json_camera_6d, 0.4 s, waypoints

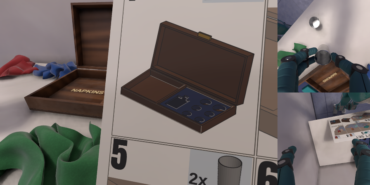R 436 -231 -142, 0 88 48, -95 -14 26, 126, tips 0 -75 146, 12 74 147, -12 74 147. L -322 -49 198, -1 88 47, -57 -39 72, 29, tips 0 23 145, 12 -23 146, -12 -24 146. Base. Head 17 29. Camera 205, 0 -88 -48
{"right": {"position": [0.436, -0.231, -0.142], "rotation": [-0.298, 0.457, -0.838, -0.955, -0.140, 0.262], "gripper": 0.126, "thumb": [0.000, -0.075, 0.146], "index": [0.012, 0.074, 0.147], "middle": [-0.012, 0.074, 0.147]}, "left": {"position": [-0.322, -0.049, 0.198], "rotation": [-0.820, 0.266, -0.506, -0.572, -0.390, 0.721], "gripper": 0.029, "thumb": [0.000, 0.023, 0.145], "index": [0.012, -0.023, 0.146], "middle": [-0.012, -0.024, 0.146]}, "base": [0.000, 0.000, 0.000], "head": [0.301, 0.498]}

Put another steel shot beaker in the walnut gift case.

{"right": {"position": [0.435, -0.230, -0.142], "rotation": [-0.298, 0.457, -0.838, -0.955, -0.141, 0.262], "gripper": 0.126, "thumb": [0.000, -0.075, 0.146], "index": [0.012, 0.074, 0.147], "middle": [-0.012, 0.074, 0.147]}, "left": {"position": [-0.242, -0.073, 0.242], "rotation": [-0.824, 0.266, -0.500, -0.567, -0.388, 0.727], "gripper": 0.015, "thumb": [0.000, 0.017, 0.143], "index": [0.012, -0.019, 0.145], "middle": [-0.012, -0.018, 0.145]}, "base": [0.000, 0.000, 0.000], "head": [0.299, 0.497]}
